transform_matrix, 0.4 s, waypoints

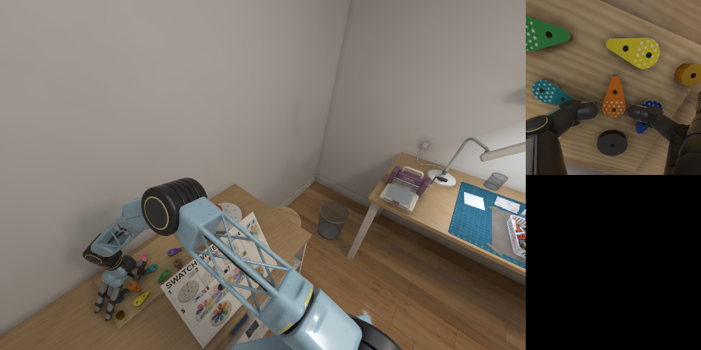R 536 667 814, -1 1 -100, -81 58 1, 41, tips 0 -34 158, 30 124 157, 0 30 160, -30 124 157. Base. Camera 24 187 1757, 77 -15 -63, -19 -98 0
matrix: -0.581 -0.814 -0.008 0.536 -0.814 0.581 0.010 0.667 -0.004 0.012 -1.000 0.814; gripper: 0.041; thumb: 0.000 -0.034 0.158; index: 0.030 0.124 0.157; middle: 0.000 0.030 0.160; ring: -0.030 0.124 0.157
base: 0.000 0.000 0.000

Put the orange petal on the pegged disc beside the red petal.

matrix: -0.583 -0.813 -0.006 0.536 -0.813 0.583 0.010 0.667 -0.005 0.011 -1.000 0.813; gripper: 0.034; thumb: 0.000 -0.027 0.158; index: 0.030 0.124 0.158; middle: 0.000 0.026 0.160
